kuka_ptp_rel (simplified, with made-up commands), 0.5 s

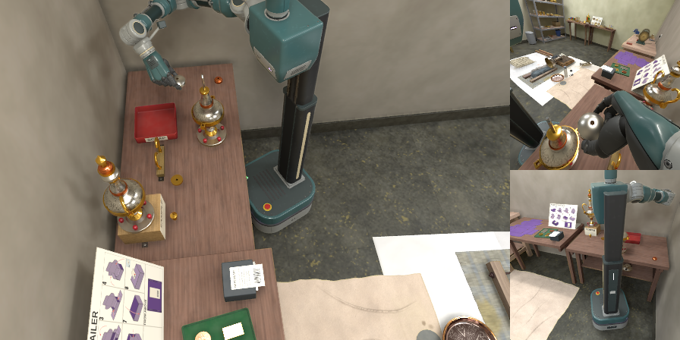R joints 54 66 -51 111 120 -82 -26, 379 -163 1118, -45 12 -89, 25 97 0, 35, tips 15 11 125, 15 77 125, 7 45 63, -10 43 56, -22 42 51. Torso joints 813. Base. Camera 680 853 2165, -28 -44 -86, -84 54 0

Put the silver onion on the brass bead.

PTP_REL {A1 0.73, A2 0.73, A3 1.15, A4 4.58, A5 2.95, A6 -3.91, A7 -1.11}
GRIP(20.1)
